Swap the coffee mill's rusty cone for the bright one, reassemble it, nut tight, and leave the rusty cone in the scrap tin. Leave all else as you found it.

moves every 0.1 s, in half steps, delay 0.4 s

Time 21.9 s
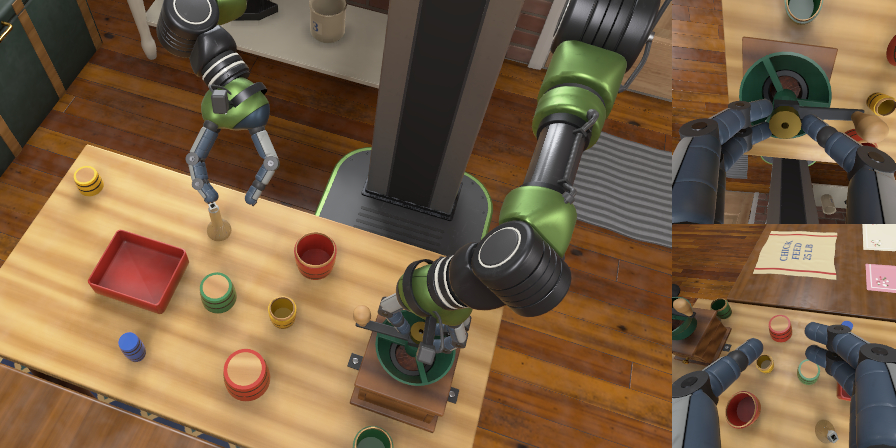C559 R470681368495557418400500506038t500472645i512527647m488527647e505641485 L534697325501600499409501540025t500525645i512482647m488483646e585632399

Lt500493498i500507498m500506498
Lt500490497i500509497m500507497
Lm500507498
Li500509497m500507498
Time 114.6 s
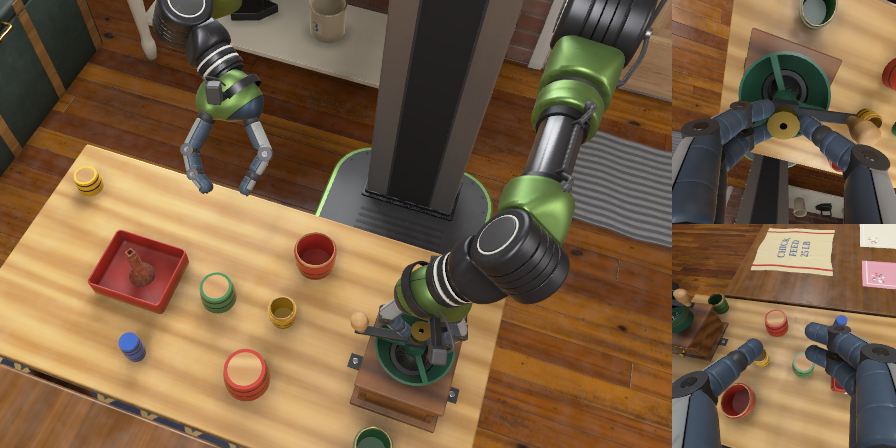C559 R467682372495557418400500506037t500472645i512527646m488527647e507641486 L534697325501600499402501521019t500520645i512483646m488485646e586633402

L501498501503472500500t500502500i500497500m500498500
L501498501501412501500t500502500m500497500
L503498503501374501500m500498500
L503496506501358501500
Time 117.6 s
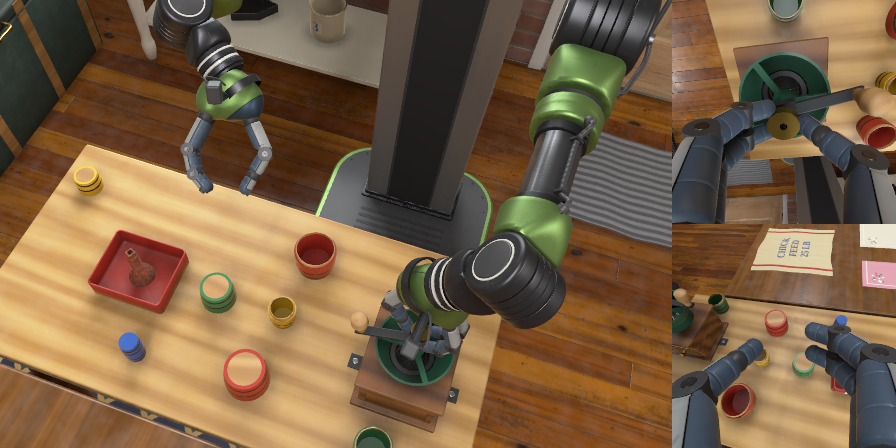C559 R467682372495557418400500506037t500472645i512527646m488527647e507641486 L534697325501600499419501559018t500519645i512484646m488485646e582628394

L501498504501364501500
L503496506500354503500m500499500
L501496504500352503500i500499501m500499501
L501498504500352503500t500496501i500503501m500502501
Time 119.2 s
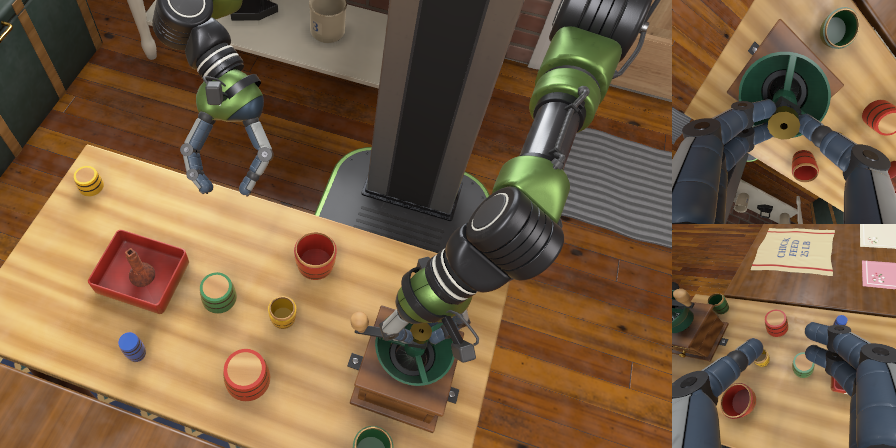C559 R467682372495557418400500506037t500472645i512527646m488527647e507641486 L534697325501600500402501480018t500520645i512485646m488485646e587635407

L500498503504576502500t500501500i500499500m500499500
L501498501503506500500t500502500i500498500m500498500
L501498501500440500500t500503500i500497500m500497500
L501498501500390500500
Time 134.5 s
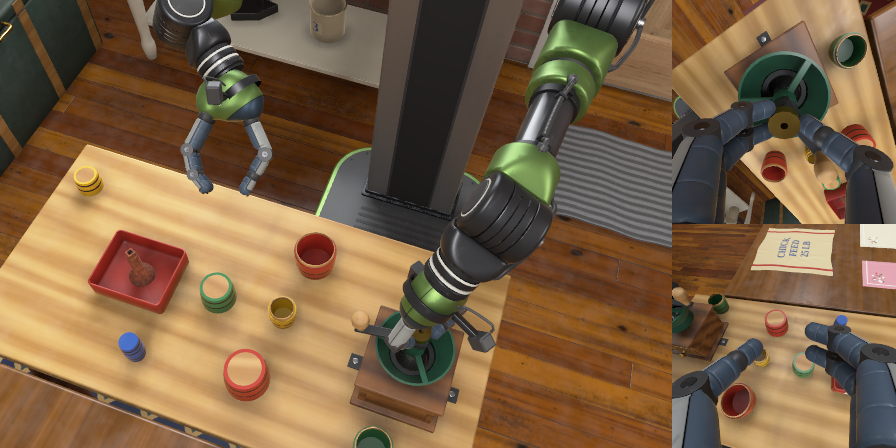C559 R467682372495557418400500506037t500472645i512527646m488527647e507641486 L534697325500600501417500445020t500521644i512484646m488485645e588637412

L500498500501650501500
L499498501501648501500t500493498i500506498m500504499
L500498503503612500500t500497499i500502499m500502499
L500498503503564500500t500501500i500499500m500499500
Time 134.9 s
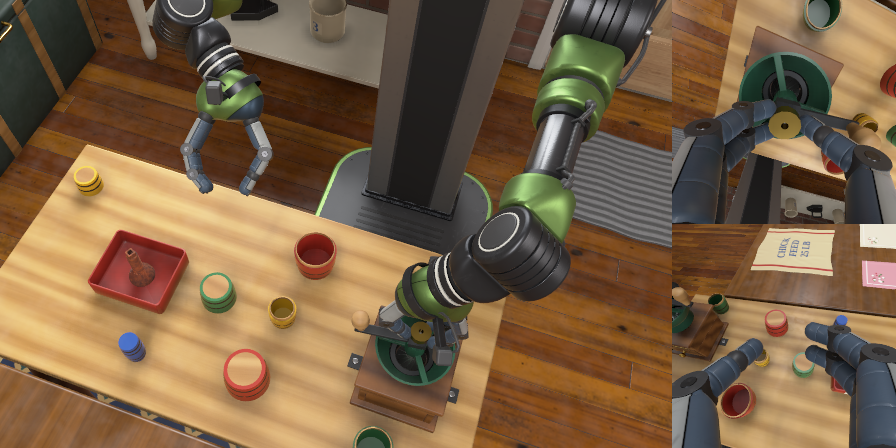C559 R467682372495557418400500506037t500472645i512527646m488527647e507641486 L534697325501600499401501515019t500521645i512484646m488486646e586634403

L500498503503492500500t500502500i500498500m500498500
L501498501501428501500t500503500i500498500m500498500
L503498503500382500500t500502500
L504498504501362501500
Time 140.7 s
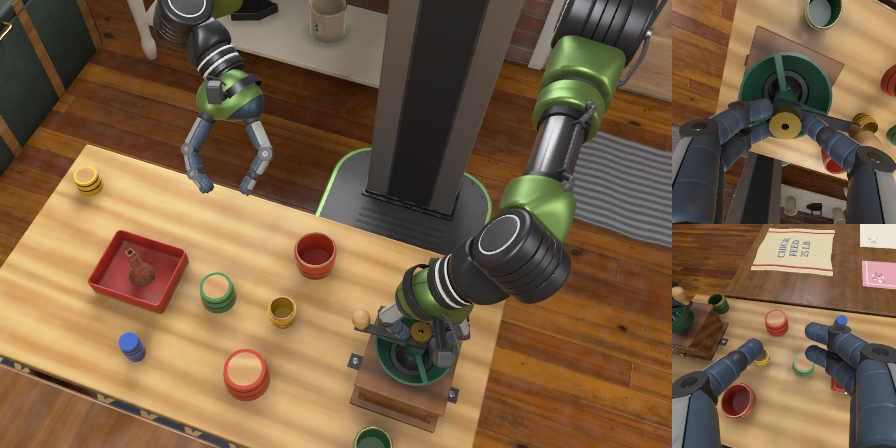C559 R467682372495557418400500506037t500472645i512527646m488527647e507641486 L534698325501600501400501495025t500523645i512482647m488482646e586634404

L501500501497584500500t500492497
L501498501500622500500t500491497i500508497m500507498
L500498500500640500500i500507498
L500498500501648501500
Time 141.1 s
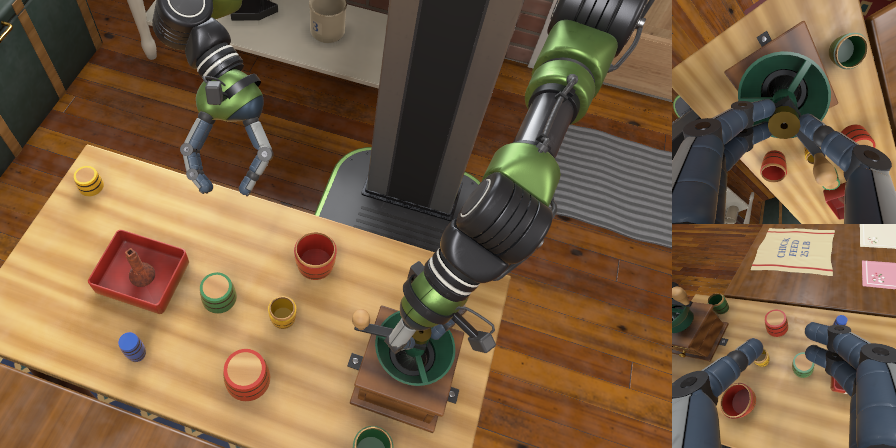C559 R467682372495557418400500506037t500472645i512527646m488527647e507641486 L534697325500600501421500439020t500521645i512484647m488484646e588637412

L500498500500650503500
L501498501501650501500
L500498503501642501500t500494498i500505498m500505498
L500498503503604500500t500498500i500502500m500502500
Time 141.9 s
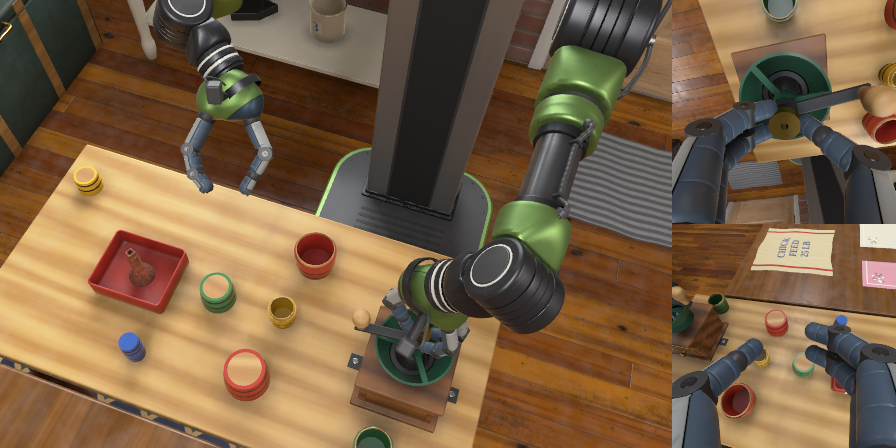C559 R467682372495557418400500506037t500472645i512527646m488527647e507641486 L534698325500600498424501565018t500520644i512486646m488485646e582627392

L501498504501358501500
L501496504500354503500
L501498504500352503500t500497500i500502500m500502500
L500498503499352501500t500497501
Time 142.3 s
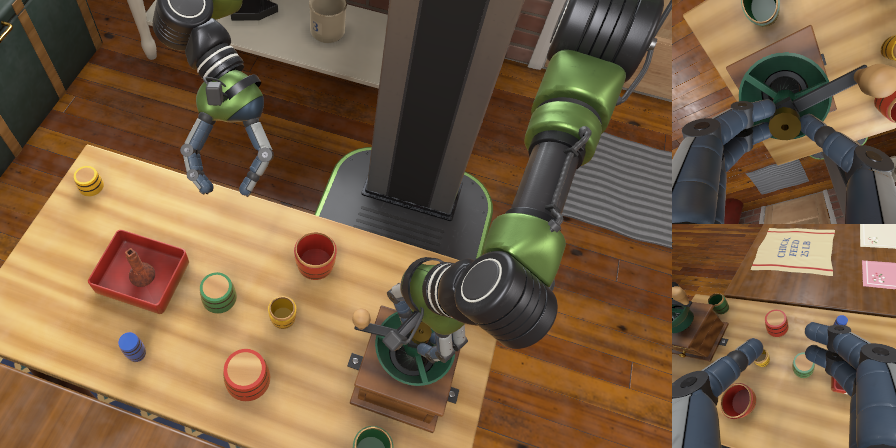C559 R467682372495557418400500506037t500472645i512527646m488527647e507641486 L534698324500600500428500569023t500523645i512483646m488483646e581626391

L497498503497360503500t500497501
L499496501497398503500t500499500
L499496501t500495498i500503499m500503499
Lt500492497i500506498m500506498
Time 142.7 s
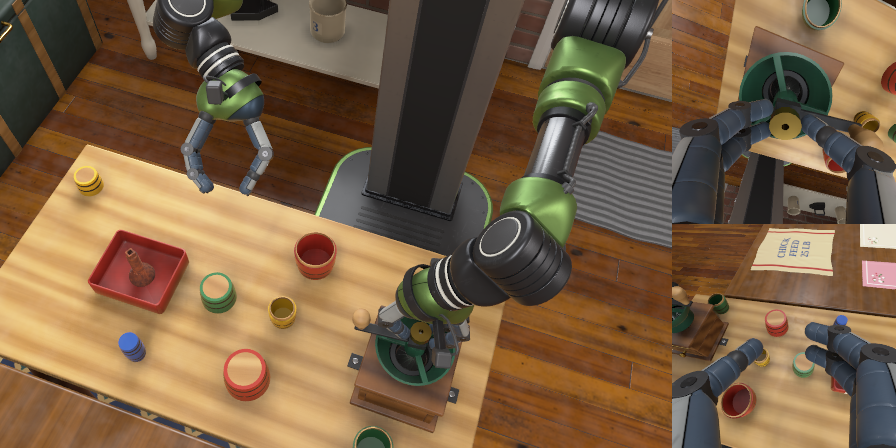C559 R467682372495557418400500506037t500472645i512527646m488527647e507641486 L534698325501600501400501497024t500523645i512482646m488482646e586634404

Lt500492497m500507498
Lt500491497i500508497m500508497
Lm500508498
hold
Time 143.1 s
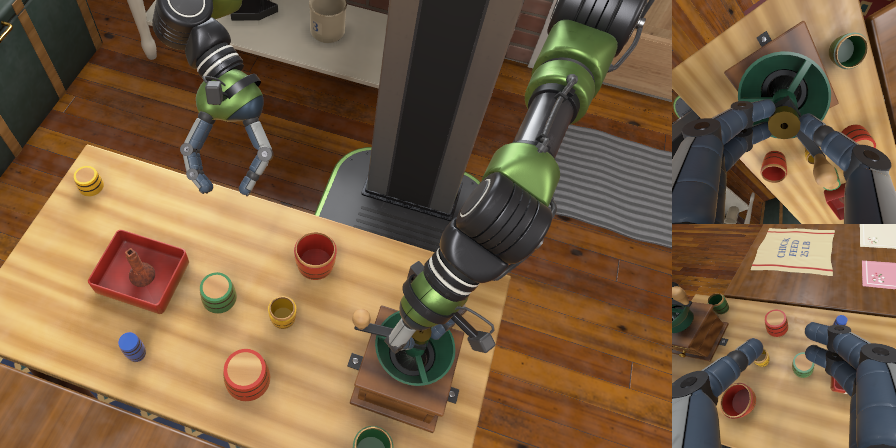C559 R467682372495557418400500506037t500472645i512527646m488527647e507641486 L534697325500600501421500439021t500521645i512484646m488483646e588637412

Li500508498
L501498501500524500500
L501498501500566500500
L501500501500606500500
L501500501500632500500
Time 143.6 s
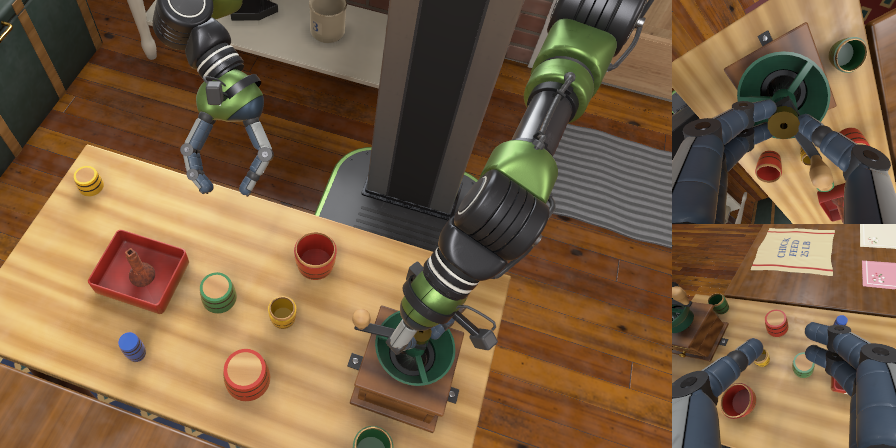C559 R467682372495557418400500506037t500472645i512527646m488527647e507641486 L534698325500600500423500437018t500519644i512485646m488485646e588637413

L500500500499642501500
L500500500500648503500
L500498500501650501500
L499500501501650501500
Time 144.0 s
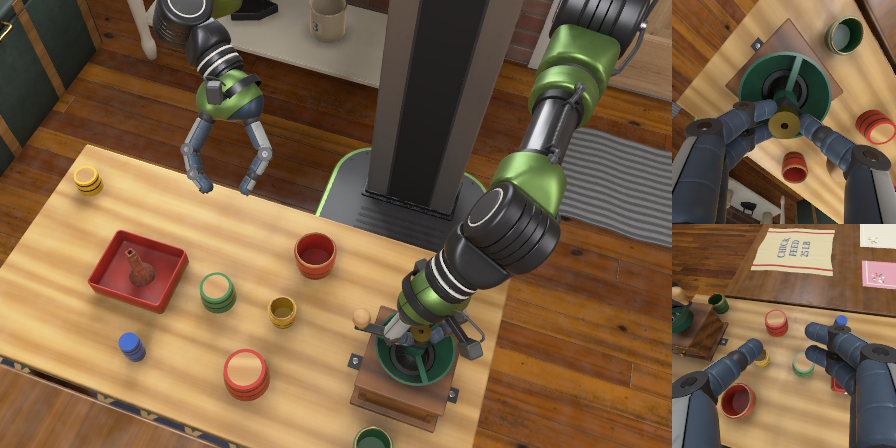C559 R467682372495557418400500506037t500472645i512527646m488527647e507641486 L534698325501600500405501468017t500520645i512485646m488485646e588636410

L500498503501628501500t500495499i500504499m500504499
L500498503503584500500t500499500i500501500m500501500
L500498503503520500500t500501500i500499500m500499500
L500498503501450499500t500503500i500497500m500497500
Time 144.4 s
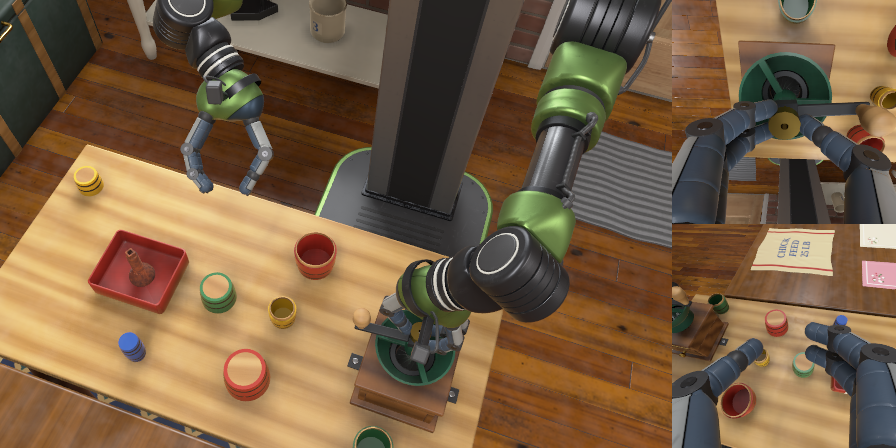C559 R467682372495557418400500506037t500472645i512527646m488527647e507641486 L534698325501600499412501547017t500520645i512486646m488485646e584631397

L501498501500398500500t500503500i500497500m500497500
L501498504500368500500
L503498506500356503500
L501498504500352503500i500498500m500498500
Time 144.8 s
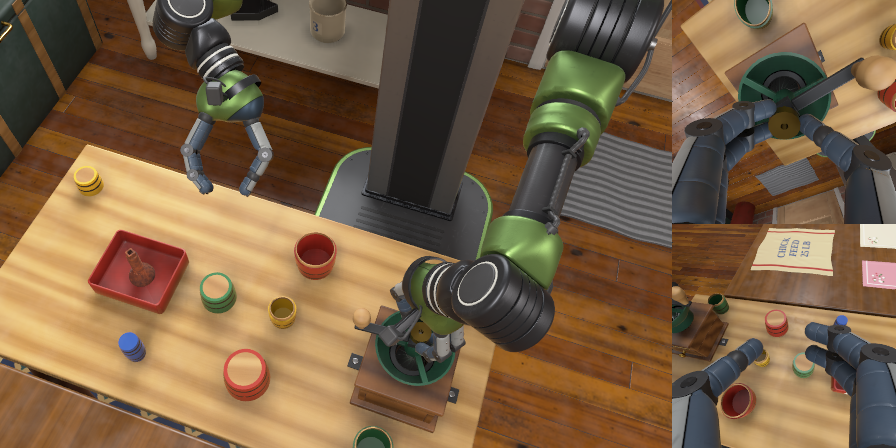C559 R467682372495557418400500506037t500472645i512527646m488527647e507641486 L534697325500600500438500578020t500521645i512484647m488484646e580624389

L501498504500352503500t500496500i500502500m500502500
L500498503498352504500i500502500
L499496501497372503500t500499500
L497496500497416503500t500498499i500502499m500501499
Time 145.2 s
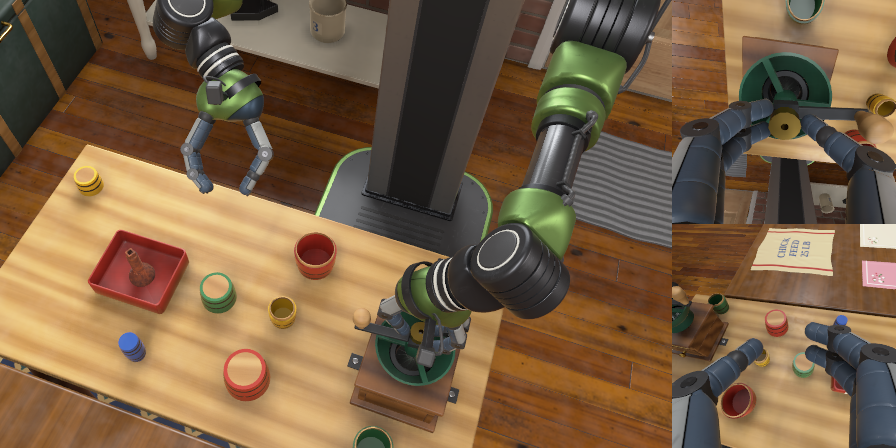C559 R467682372495557418400500506037t500472645i512527646m488527647e507641486 L534698325501600500402501519025t500524645i512482647m488481647e585631399

L499498501497480503500t500495498i500504498m500504498
L501500501497548500500t500491497i500507498m500507498
L501500501499598499500t500494498i500505498m500505498
L501500501499630499500i500505499m500504499
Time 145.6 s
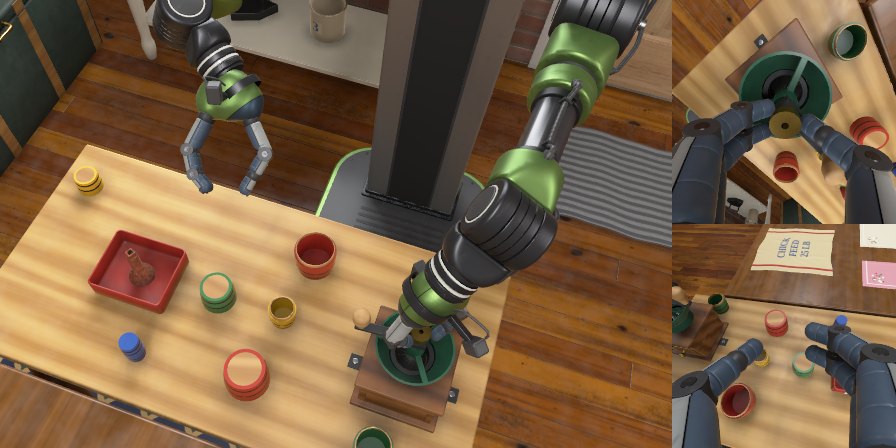C559 R467682372495557418400500506037t500472645i512527646m488527647e507641486 L534698325501600501416501445022t500523645i512483647m488483647e588637410

L500500500500644500500t500494498
L500498500500648503500t500492498i500505498m500504499
L500498500501650501500t500492498i500506498m500505499
L500498500501650501500
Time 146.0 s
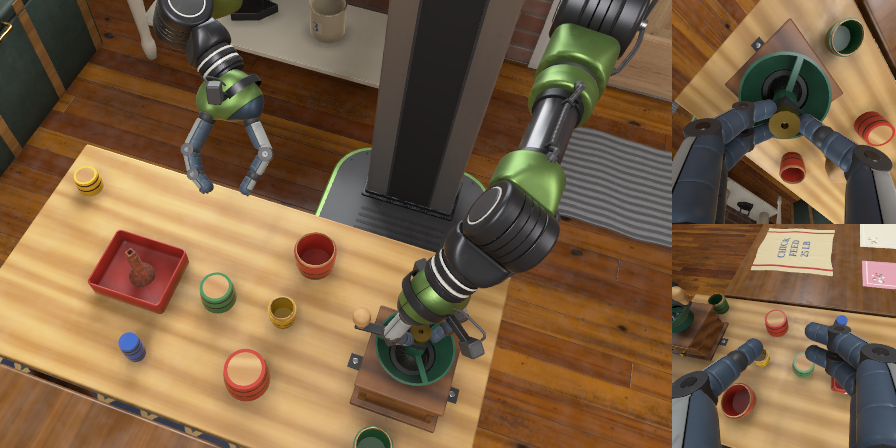C559 R467682372495557418400500506037t500472645i512527646m488527647e507641485 L534698325501600500406501466018t500520644i512485646m488485645e588636410

L500498503503634500500t500495499i500504499m500503499
L500498503504590502500t500499500i500501500m500501500
L500498503504530502500t500501500i500499500m500499500
L501500501501458501500t500502500i500498500m500498500
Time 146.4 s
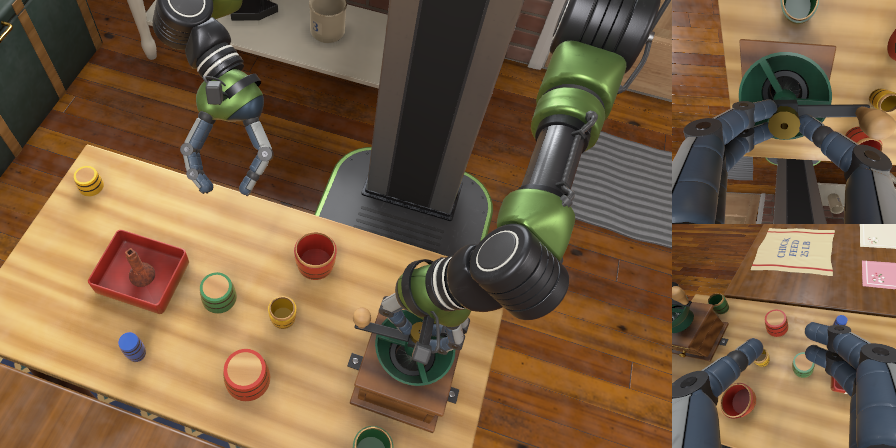C559 R467682372495557418400500506037t500472645i512527646m488527647e507641486 L534698325501600499406501535018t500520644i512485646m488485646e584631398

L503498503500404500500
L503498503500370500500i500498500
L501496504501358501500
L501496504500352503500
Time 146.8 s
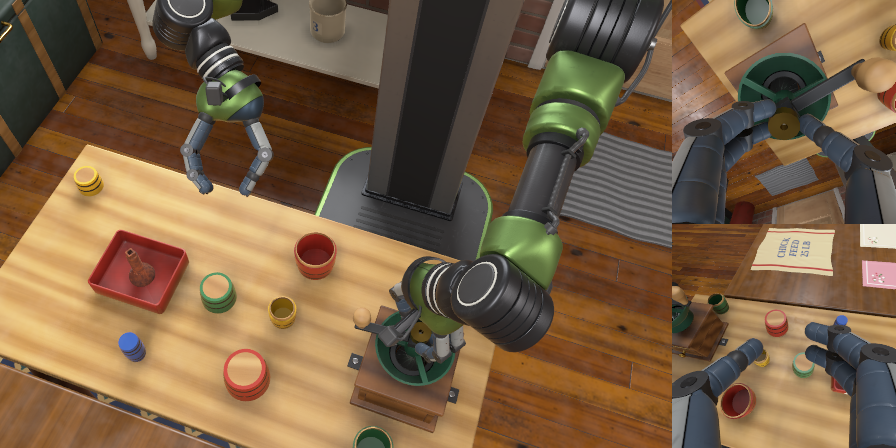C559 R467682372495557418400500506037t500472645i512527646m488527647e507641486 L534698325500600500438500579021t500522645i512484646m488483646e579624389

L500498503500352503500t500500501
L500498503497352503500t500497499i500503499m500502499
L497498503497370503500t500493498i500506498m500505498
L497496503496412504500t500491497i500508498m500507498
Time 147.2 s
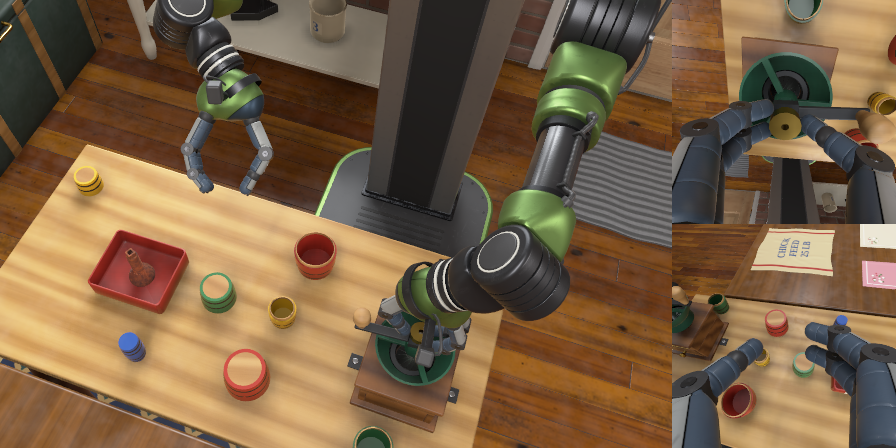C559 R467682372495557418400500506037t500472645i512527646m488527647e507641486 L534698325501600500402501521024t500523645i512482646m488482646e584631398

Li500505499m500505499
Lt500495498i500503499m500504499
Lt500495499i500504499m500506499
Lt500494498i500505498m500508497
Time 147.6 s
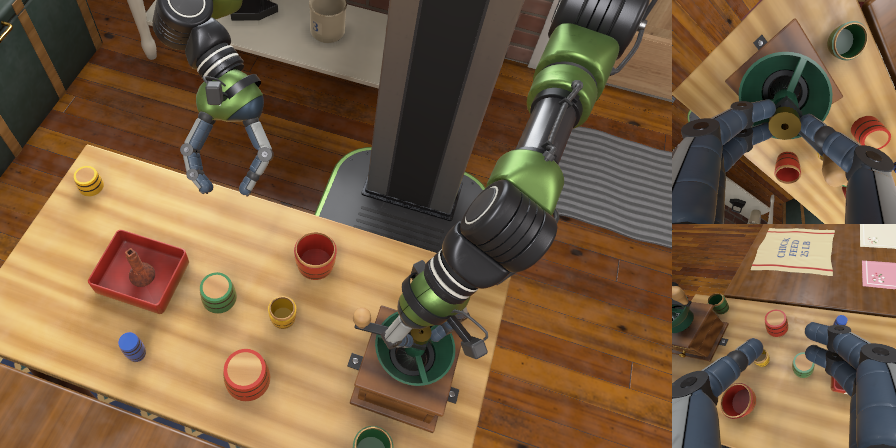C559 R467682372495557418400500506037t500472645i512527646m488527647e507641486 L534698325501600501416501446020t500522644i512484645m488484645e588637410

Lt500493498
Lt500492498i500506498m500509497
Lt500491497i500507498m500510497
Lt500482493i500514495m500517494
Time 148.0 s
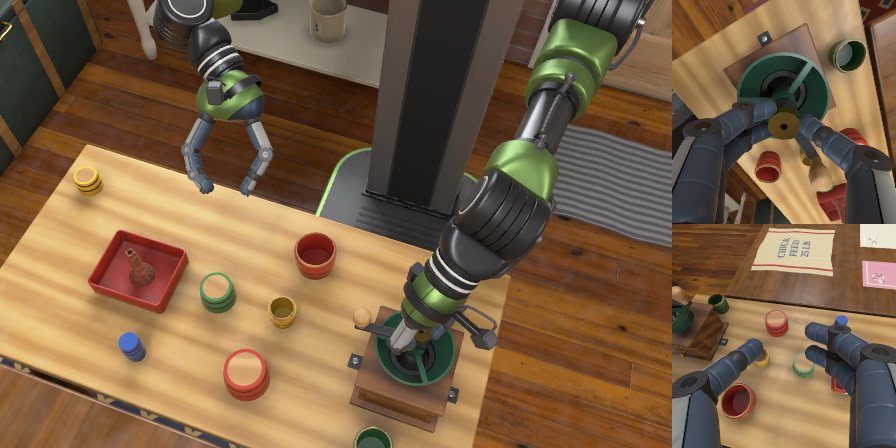C559 R468682372495557418400500506037t500472645i512527646m488527647e507641486 L534698325500600500423499436019t500520644i512485646m488483646e588637413

L500498503500504500500t500473487i500521491m500524490
L500498503500520500500i500521490m500524489
L500498503500542500500t500473487i500521490m500524489
L500498503500562500500
L500498503500570500500
L500498503500562500500
L498498504500548500500
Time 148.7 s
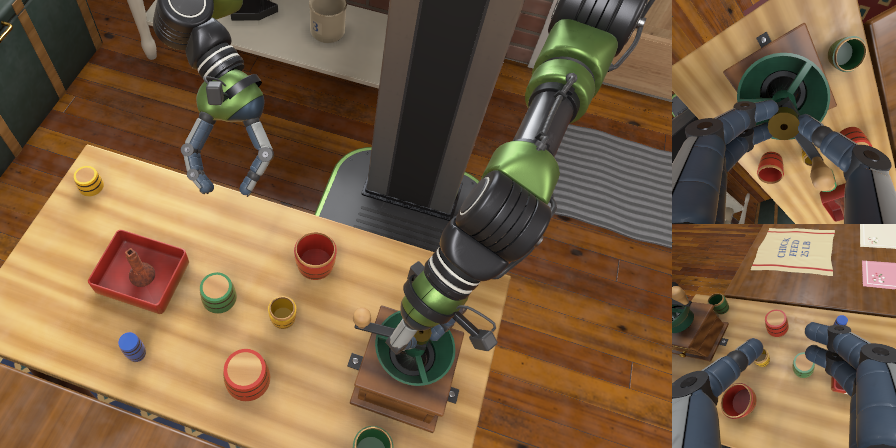C559 R467682372495557418400500506037t500472645i512527646m488527647e507641486 L534698325500600500420500440017t500519644i512486645m488485646e588637413

L498498504500536500500
L501498501500496500500
L501498501
hold
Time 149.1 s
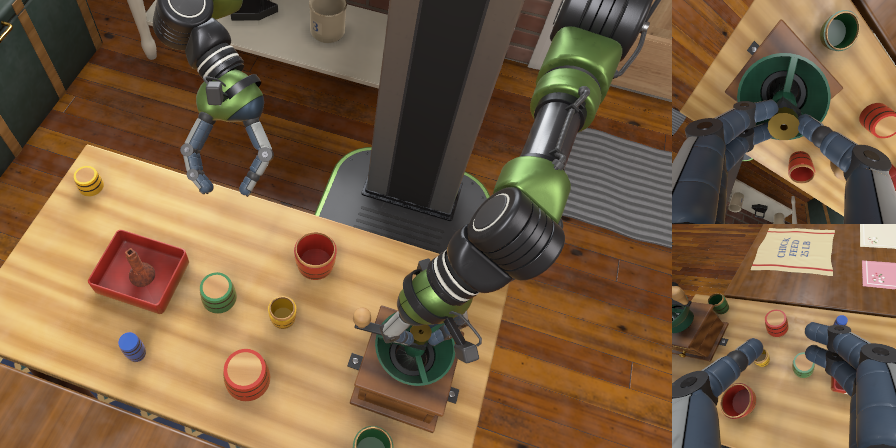C559 R467682372495557418400500506037t500472645i512527646m488527647e507641486 L534698325500600500404500471017t500519644i512486646m488485646e588636409

hold
hold
Lt500480491i500518492m500518492
Lt500493498i500506498m500506498
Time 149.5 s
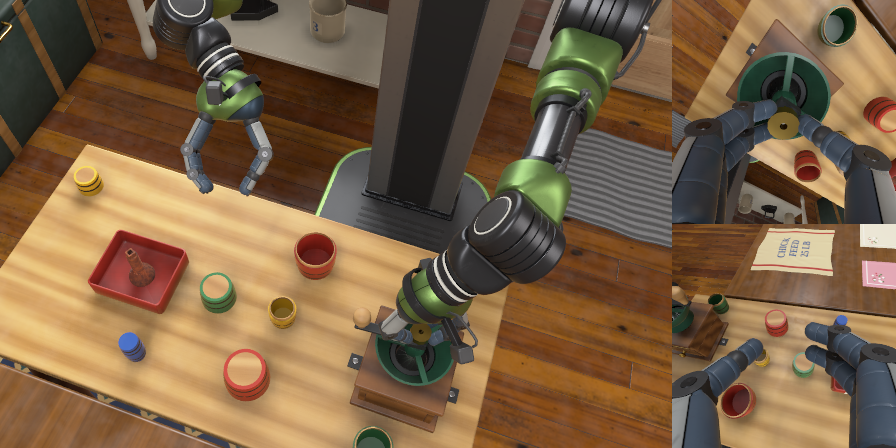C559 R467682372495557418400500506037t500472645i512527646m488527647e507641486 L534698325500600500403500474017t500519644i512485646m488485646e587636408

Lt500501500i500499500m500499500
L501494501t500502500i500498500m500498500
L501476501t500503500i500497500m500497500
L503454503t500503500i500496500m500496500
L507438507496502501500t500508500i500490500m500491500
L511436515492504500500t500505501i500493501m500493501
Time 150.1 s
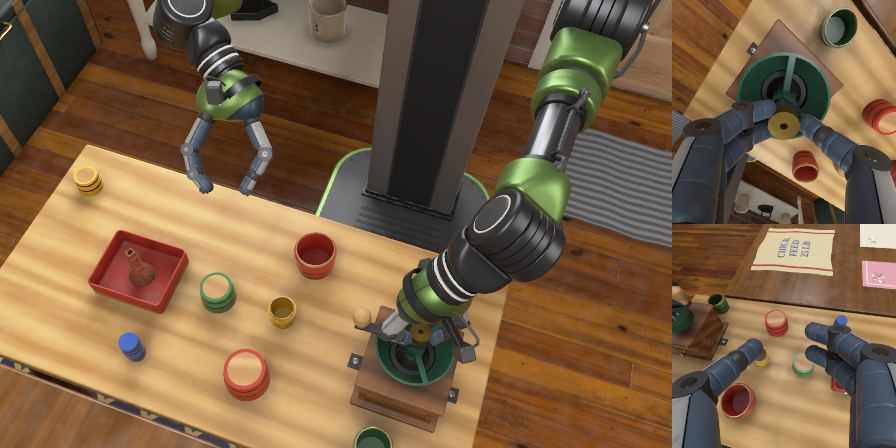C559 R467682372495557418400500506037t500472645i512527646m488527647e507641486 L534698325500600500404500472021t500521644i512484646m488483646e588636408

L517444522482510500500t500512501i500486501m500487501
L520456528472516498500t500517501i500481500m500482500
L525468531465522499500t500513500m500484500
L528474534460524501500
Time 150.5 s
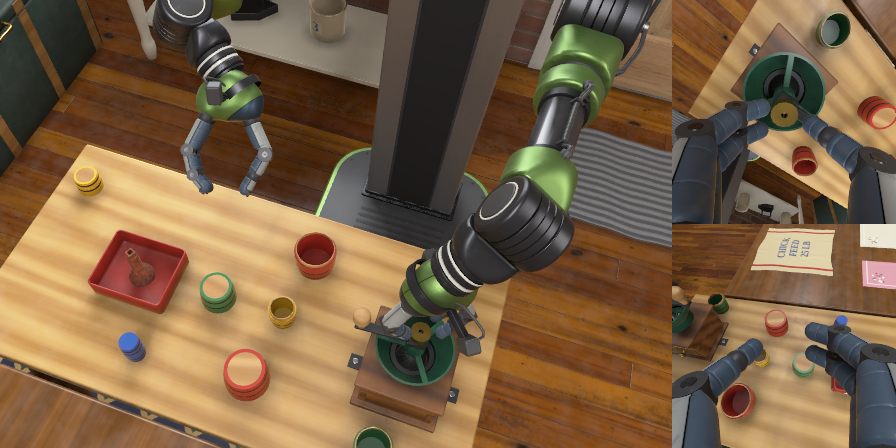C559 R467682372495557418400500506037t500472645i512527646m488527647e507641486 L535691325500600499404499472033t500527644i512477646m488477646e588636409

L531476537459524499500t500502500i500496500
L532476539459524499500t500501500
L532476539459524499500
L532478539459524499500
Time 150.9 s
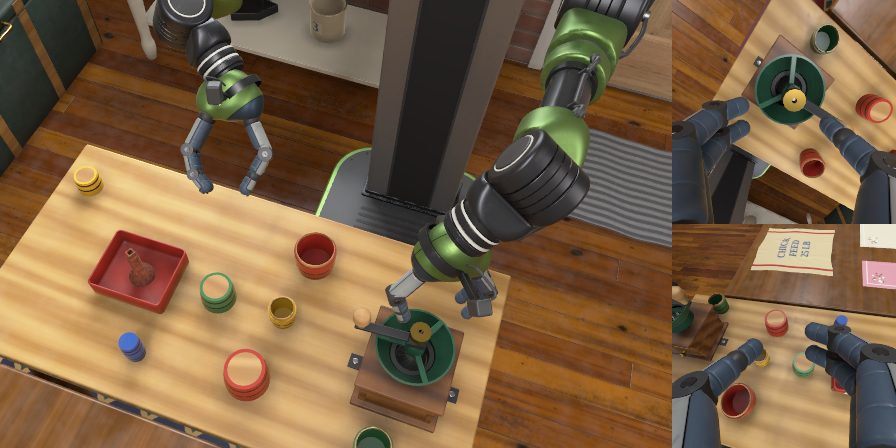C559 R467682372495557418400500506037t500472645i512527646m488527647e507641486 L538684329499599483402496481066t500542645i512459647m488460647e592639417

L532478539459524499500
L532478539459524499500
L532478539459524499500
L531478537457522500500
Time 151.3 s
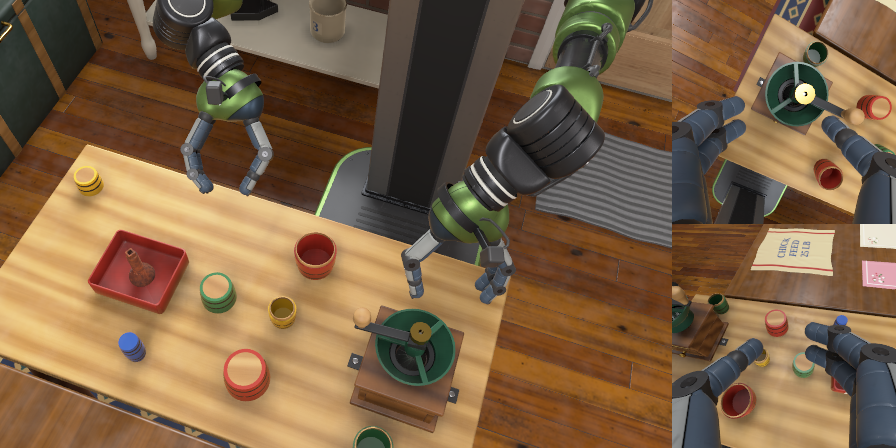C559 R467682372495557418400500506037t500472645i512527646m488527647e507641486 L542681333496593464400494494069t500544645i512457647m488457647e598642432

L532478536460522501500
L531480534462522499500
L527484530467518500500
L521486524473514500500
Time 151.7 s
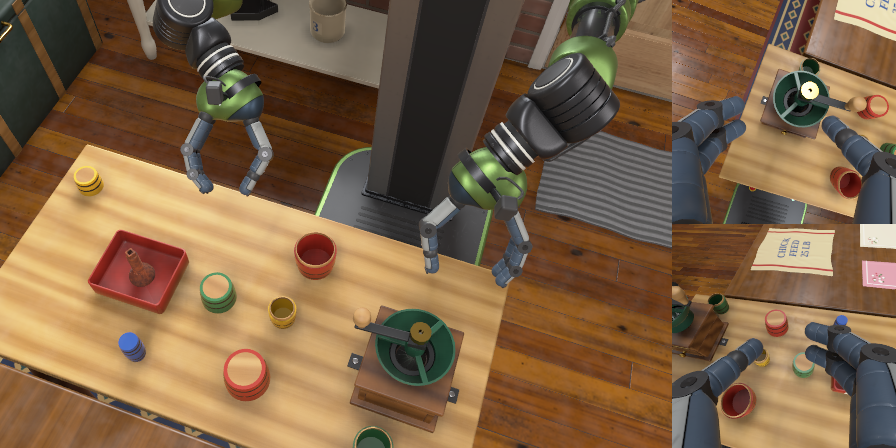C559 R467682372495557418400500506037t500472645i512527646m488527647e507641485 L547677339490581443401495511069t500544645i512457647m488457647e605642446

hold
L507494507492506500500
L503498503
hold
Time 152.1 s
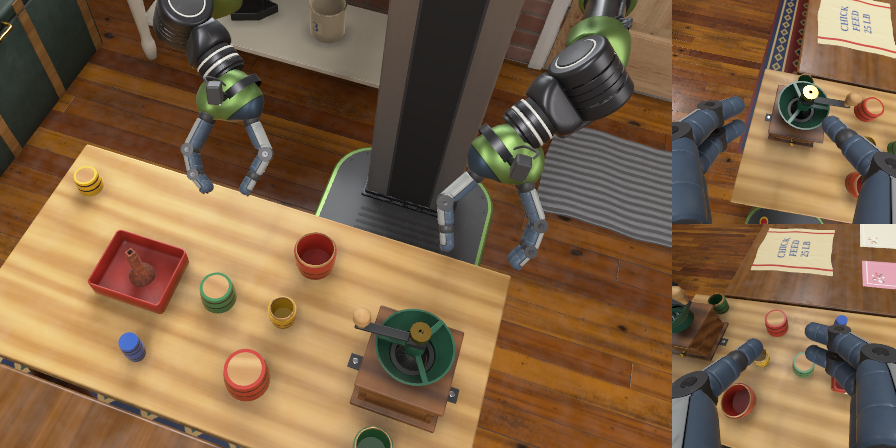C559 R467682372495557418400500506037t500472645i512527646m488527647e507641485 L551673344482568429403499523069t500544645i512457647m488457647e610640459

hold
hold
hold
hold
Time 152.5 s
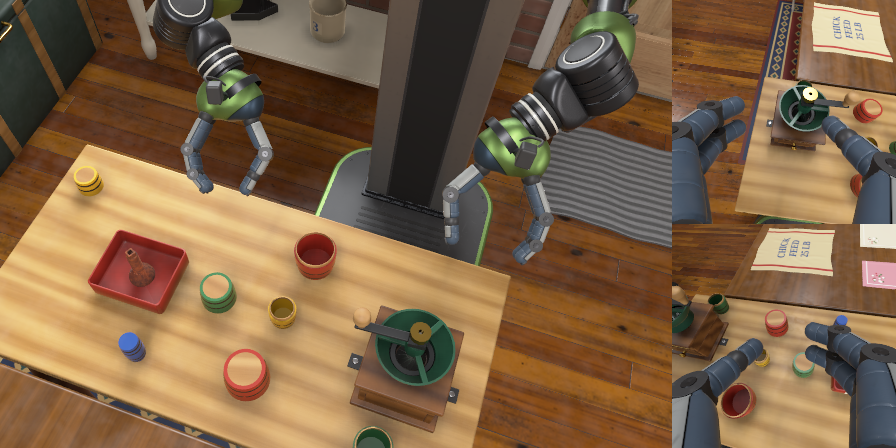C559 R467682372495557418400500506037t500472645i512527646m488527647e507641485 L553672345480564426404500526069t500544645i512457647m488457647e611638463

hold
hold
hold
hold
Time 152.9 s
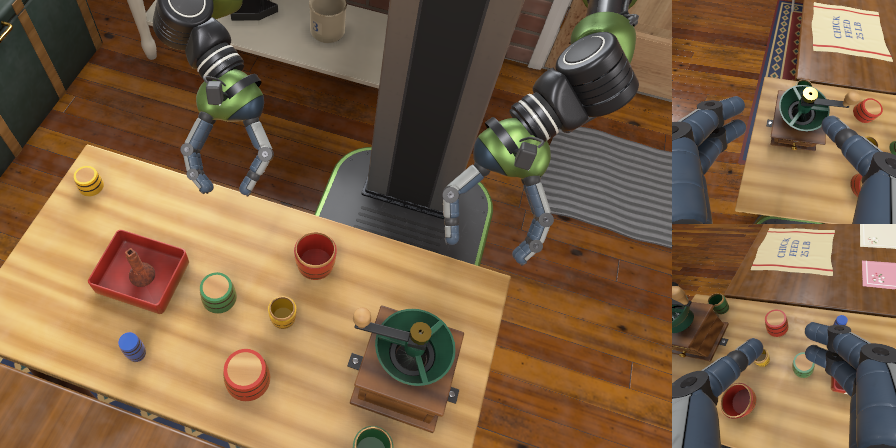C559 R467682372495557418400500506037t500472645i512527646m488527647e507641485 L553672345480564426404500527069t500544645i512457647m488457647e611638463

hold
hold
hold
